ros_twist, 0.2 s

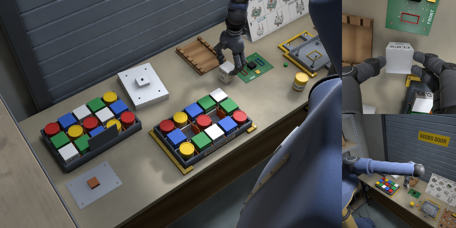R 526 -671 88, 0 1 -100, -96 28 0, 50, tips 0 -36 176, 15 36 178, -15 36 178. Base. Camera 125 452 1268, 32 -52 -79, -85 -52 0

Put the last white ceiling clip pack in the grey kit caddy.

twist: {linear: {x: -0.003, y: 0.007, z: 0.134}, angular: {x: 0.00, y: 0.00, z: 0.00}}
gripper: {position: 0.035}
thumb: {thumb_x: 0.000, thumb_y: 0.000, thumb_z: 0.000}
index: {index_x: 0.000, index_y: 0.000, index_z: 0.000}
middle: {middle_x: 0.000, middle_y: 0.000, middle_z: 0.000}
cmd_vel: {linear: {x: 0.000, y: 0.000}, angular: {z: 0.00}}
